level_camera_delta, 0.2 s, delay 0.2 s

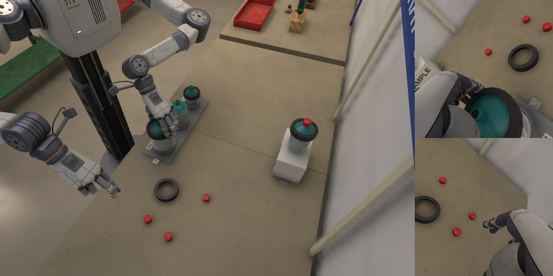R -309 637 346, 0 100 0, 92 0 -40, 96, tips 15 -10 124, 24 104 125, 6 105 126, -9 40 66, -21 39 59. L -175 698 612, 0 100 0, -70 0 72, 93, tips 13 9 124, 21 -100 126, 3 -98 125, -12 -94 121, -27 -95 107. Base. Camera 1731, 0 78 63, 100 1 0

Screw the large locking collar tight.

R501501499500500500500t500500500i500501500m500500500r500500500l500500500 L500509500500592500485t504453501i499524503m501518499r500501501l500500500 B500500500
